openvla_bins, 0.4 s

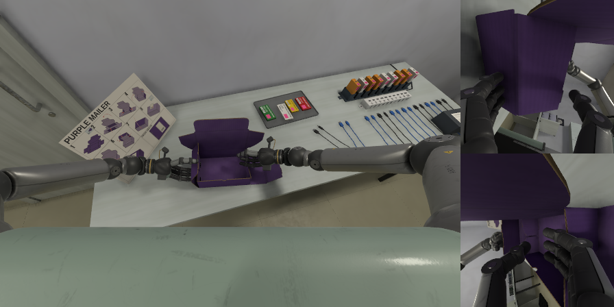R 52 16 794, -89 1 46, 43 39 82, 20, tips 0 -20 145, 23 18 147, 0 18 146, -23 18 146. L -158 63 754, 96 8 28, 27 -50 -82, 109, tips 0 64 145, 23 -63 146, 0 -63 146, -23 -64 147. Base. Head 0 60. Camera 801, 0 -50 -87

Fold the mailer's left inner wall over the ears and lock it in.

128 128 128 128 128 128 41 128 128 128 128 127 128 128 128 128 128 128 128 132 129 131 128 129 128 194 128 122 129 128 130 128 128 132 129 128 129 129 128 128 128 128 128
